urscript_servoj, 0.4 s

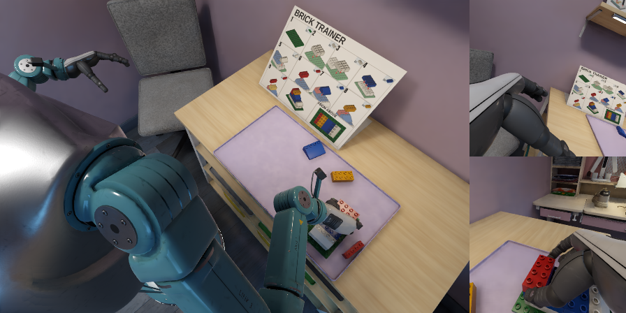R joints -30 41 9 115 -13 -79 147, 295 -561 63, 57 -25 -78, -38 -92 1, 37, tips 20 12 124, 16 83 126, 6 45 63. L joints -14 33 17 119 95 -53 13, 385 233 220, 5 -91 -41, -100 -2 -8, 96, tips 15 12 123, 21 -106 124, 4 -106 125. Torso joints 357. Base. Camera 22 -382 748, 41 24 -88, 41 -91 -5
servoj([-0.5282, 0.7240, 0.1543, 2.0080, -0.2324, -1.3722, 2.5618]) # right
rq_move(156) # right
set_thumb([0.020, 0.012, 0.124]) # right
set_index([0.016, 0.083, 0.126]) # right
set_middle([0.006, 0.045, 0.063]) # right
servoj([-0.2462, 0.5821, 0.2893, 2.0805, 1.6539, -0.9319, 0.2305]) # left
rq_move(0) # left
set_thumb([0.015, 0.012, 0.123]) # left
set_index([0.021, -0.106, 0.124]) # left
set_middle([0.004, -0.106, 0.125]) # left
set_torso([0.357])
set_base([0.000, 0.000, 0.0000])

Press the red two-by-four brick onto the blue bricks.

servoj([-0.5164, 0.7083, 0.1328, 1.9752, -0.2337, -1.3583, 2.5643]) # right
rq_move(195) # right
set_thumb([0.017, 0.044, 0.117]) # right
set_index([0.018, 0.050, 0.119]) # right
servoj([-0.2437, 0.5838, 0.2865, 2.0848, 1.6482, -0.9299, 0.2385]) # left
set_base([0.000, 0.000, -0.0004])
